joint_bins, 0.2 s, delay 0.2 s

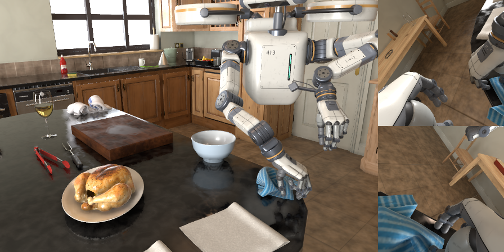R joints 48 6 -37 47 63 -70 -65, 519 -13 14, -1 -1 -100, 19 98 -1, 28, tips 16 25 124, 23 68 125, 6 69 125, -10 40 66, -21 40 60. L joints 107 34 -124 120 50 -67 106, 447 96 153, 1 0 -100, -99 -11 -1, 29, tips 15 -25 124, 23 -69 125, 7 -69 125, -10 -40 66, -21 -39 60. Torso joints 718. Camera 1382 -249 511, -95 -9 -31, -9 100 -2

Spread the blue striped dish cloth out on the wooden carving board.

128 128 128 129 128 128 128 47 128 130 128 128 126 128 128 126 128 128 128 128 128 128 128 128 128 128 128 128 128 128 79 128 128 128 128 128 128 128 128 128 128 128 128 128 128 128 128
